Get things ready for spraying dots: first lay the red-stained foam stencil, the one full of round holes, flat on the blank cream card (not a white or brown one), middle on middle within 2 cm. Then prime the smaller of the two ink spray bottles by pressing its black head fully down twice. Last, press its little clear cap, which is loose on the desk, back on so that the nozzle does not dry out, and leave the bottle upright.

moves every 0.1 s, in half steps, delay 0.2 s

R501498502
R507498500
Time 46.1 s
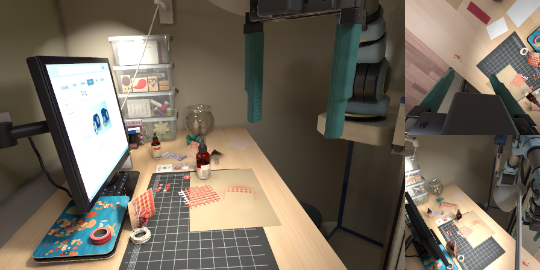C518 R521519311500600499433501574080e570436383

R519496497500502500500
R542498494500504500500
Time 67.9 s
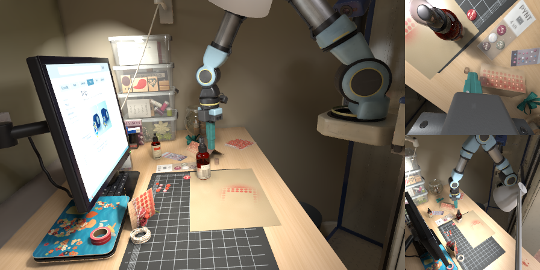C518 R503582453500600500430500571000e549442441

R506536498
R503530501
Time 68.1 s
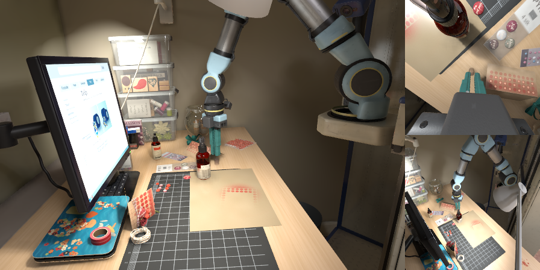C518 R506588452500600500430500571013e546444441

R501522502
R500512500
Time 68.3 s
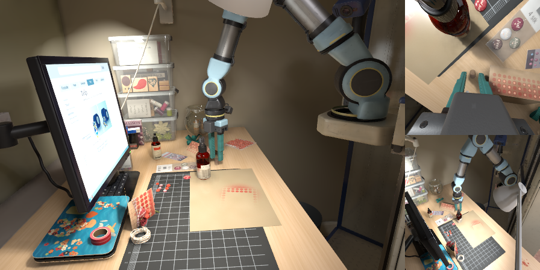C518 R506591452500600500430500571030e544446442

R500502500
hold
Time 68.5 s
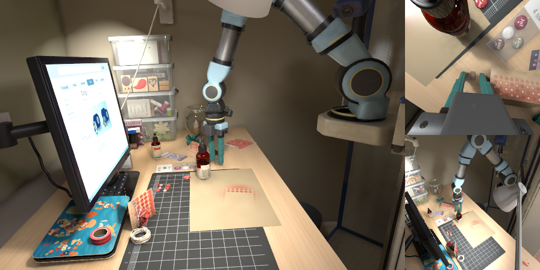C518 R506594452500600500430500572030e542448443

hold
R500498500500500500470
hold
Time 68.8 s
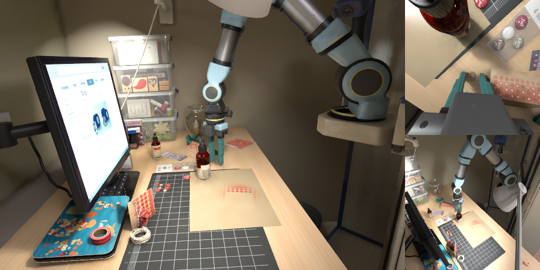C518 R506594452500600500430500572030e541448443

hold
hold
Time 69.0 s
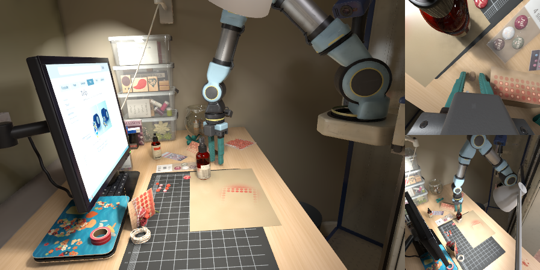C518 R506594452500600500430500572025e541448443

hold
hold
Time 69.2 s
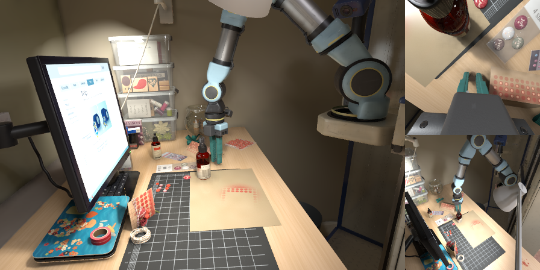C518 R506594452500600500430500572015e541448443

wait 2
R495488496
R487474494
R468458495
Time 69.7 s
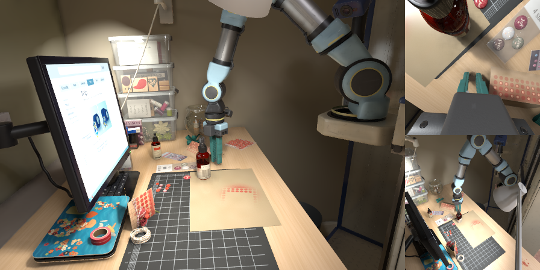C518 R506594452500600500430500572015e541448443

R450444500
R431440512e506490484
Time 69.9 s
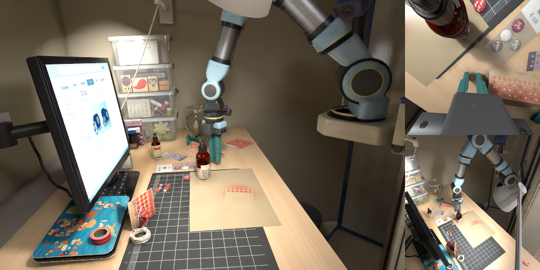C518 R505591452500600500430500571015e542447442

R419442523e496500491
R413446532e489510502
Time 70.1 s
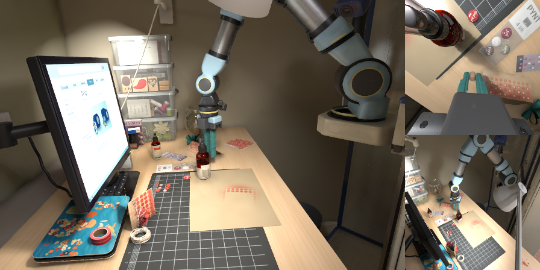C518 R500586452500600500430500572015e544445440

R415448538e485514510
R415448538501502502500e482518512
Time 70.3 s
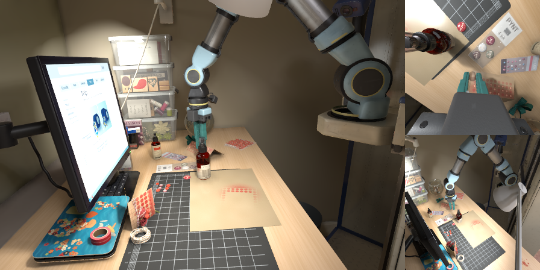C518 R493581453500600500430500571015e544445439

R415448538
R415446538
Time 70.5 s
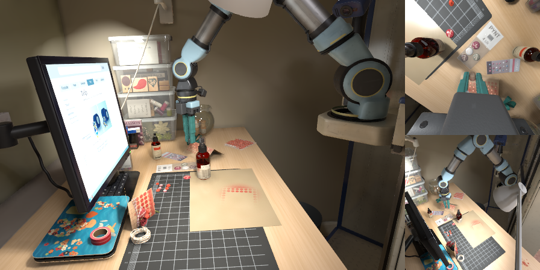C518 R482573458500600499430501571015e542446440

R416448537
R418458533
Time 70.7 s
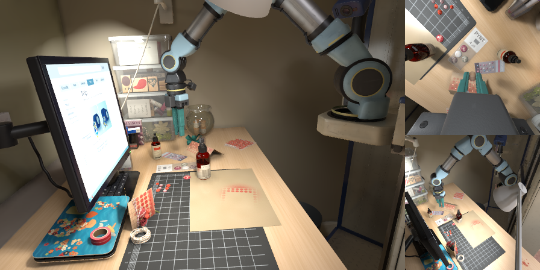C518 R472568462500600500431500572015e540449442

R426468530
R445482522
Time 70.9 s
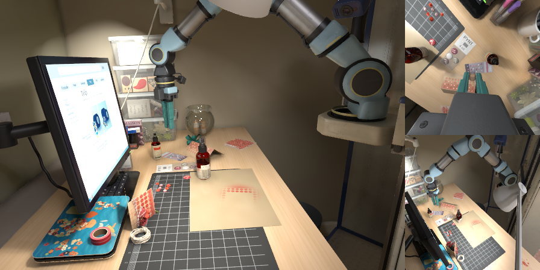C518 R463562466500600500431500572015e537452443

R465492516
R483498507
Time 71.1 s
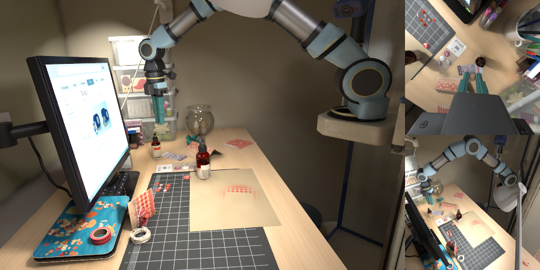C518 R455559469500600500430500572015e533457445

hold
hold
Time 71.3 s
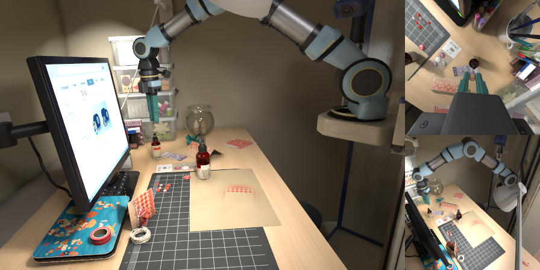C518 R451558471500600500430500572015e530461446

hold
hold
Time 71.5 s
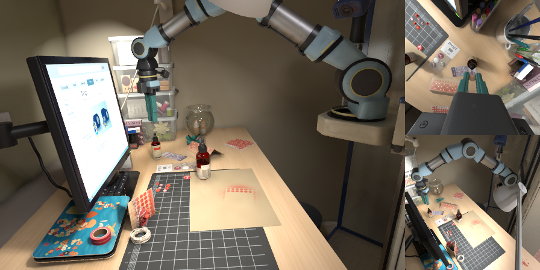C518 R450558471500600500431500572015e530461446

hold
hold
R502496499
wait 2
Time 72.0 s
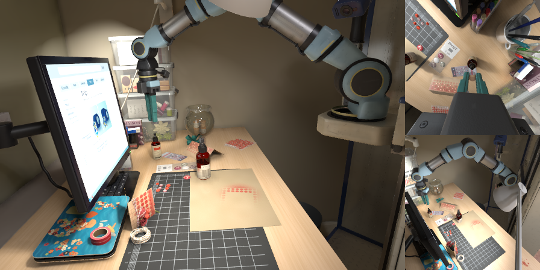C518 R450558471500600500431500572015e530461446

hold
R503512501
R502526499502500499500
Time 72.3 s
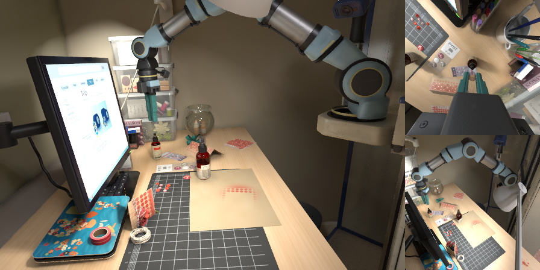C518 R450558471500600500431500572015e530461446

R502538499
R502544499
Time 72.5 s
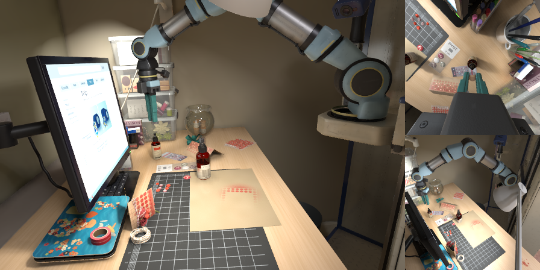C518 R450559471499600500431500572015e530461446

R501538502
R500528500
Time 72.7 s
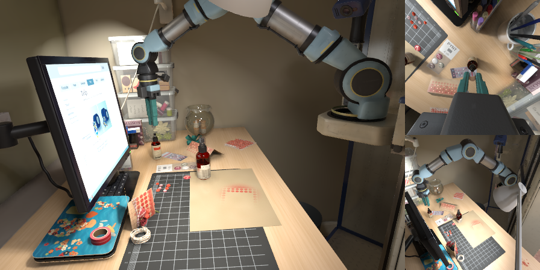C518 R450563471500600500431500572015e528463446

R502522499
R502520499
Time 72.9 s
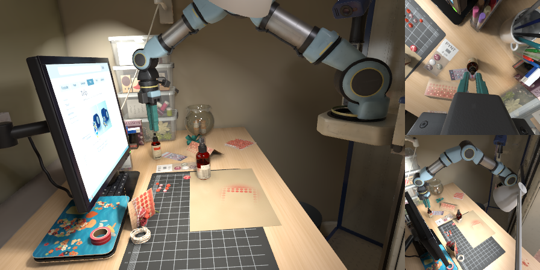C518 R450567471500600500431500572015e527465446

R502518499
R502520499
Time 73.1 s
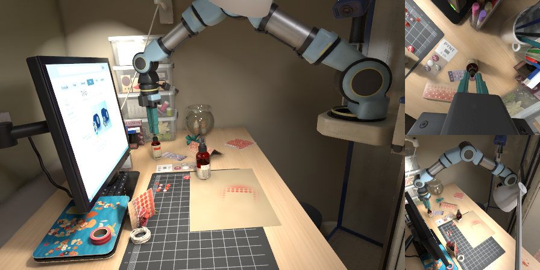C518 R450569471500600500431500572015e526466447

R504524499
R506530498
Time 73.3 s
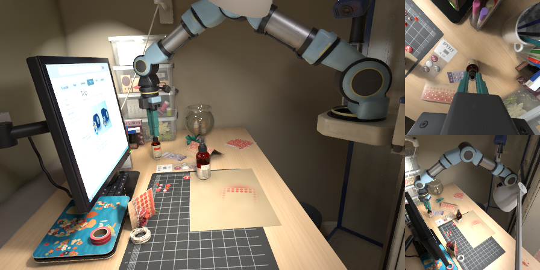C518 R450572471500600500431500572015e526467447

R506532498499498498500
hold
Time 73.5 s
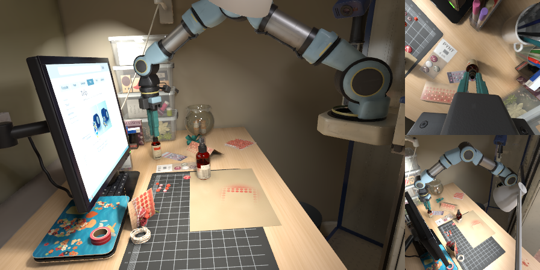C518 R450572471499600501431499572015e526466447

hold
hold
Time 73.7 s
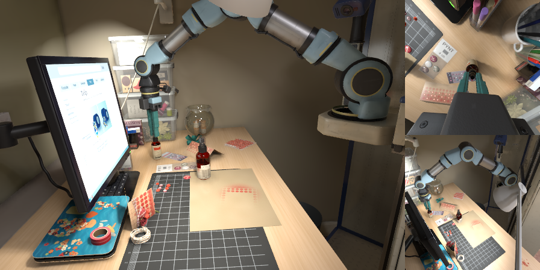C518 R450572471499600501430499572015e526466447

R506530498
R506534498
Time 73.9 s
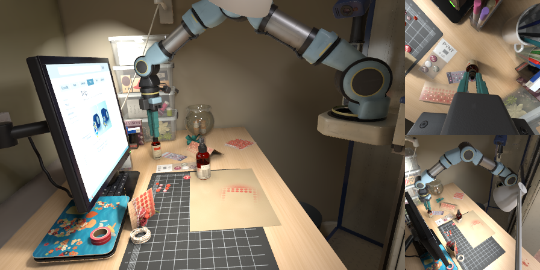C518 R450572471499600501430499571015e526467447

R506536498
R508536497
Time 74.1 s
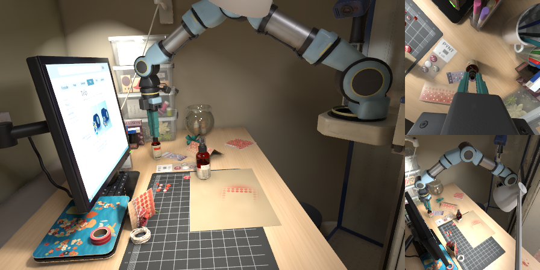C518 R450572471499600501430499571015e526467447

hold
hold
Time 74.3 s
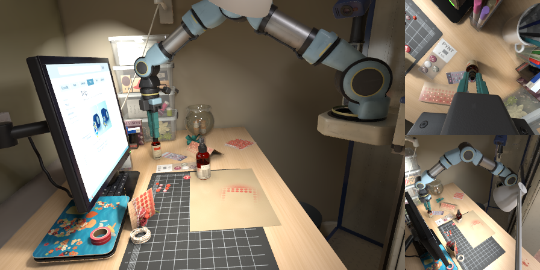C518 R450573471499600501430499571015e526467447

hold
R506522498
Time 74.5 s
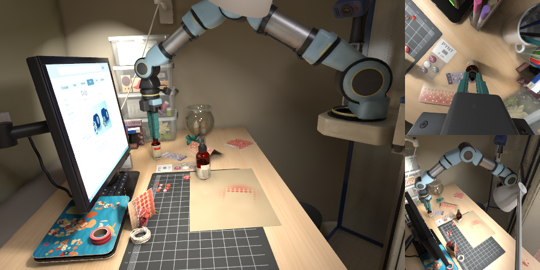C518 R450574471499600501430499571015e526467447

R504514499
R502506499
R502500499
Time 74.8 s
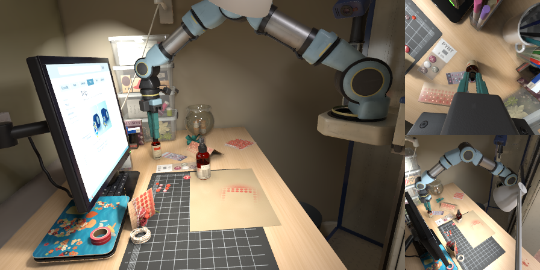C518 R450574471499600501430499571015e526467447

hold
hold
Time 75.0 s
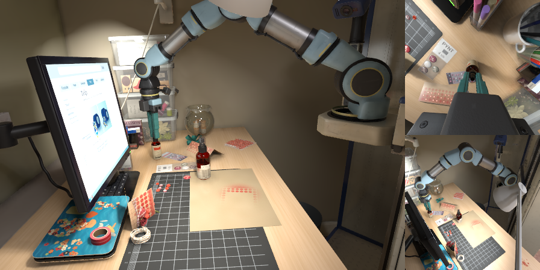C518 R450574471500600500430500571015e525468447

hold
R500500500500500500511
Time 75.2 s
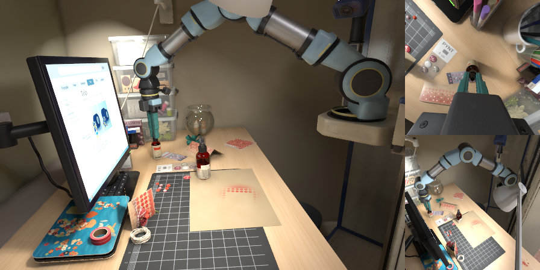C518 R450574471500600500430500571015e525468447

hold
hold
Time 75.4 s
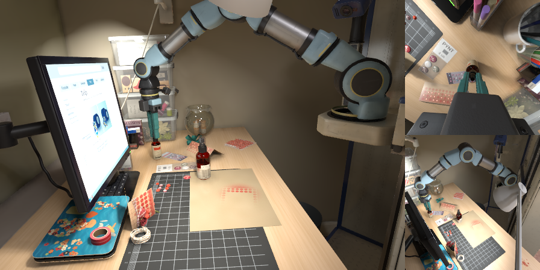C518 R450574471500600500430500571015e525467447

hold
R503496501
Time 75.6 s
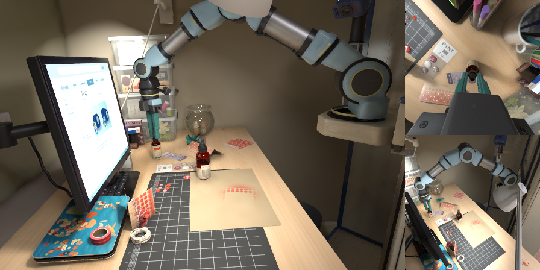C518 R450574471500600500430500571025e525468447

R503486501
R500476500
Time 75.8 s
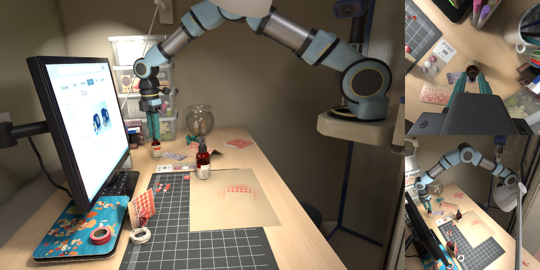C518 R450574471500600500430500571026e525468447

R500468500
R500464500
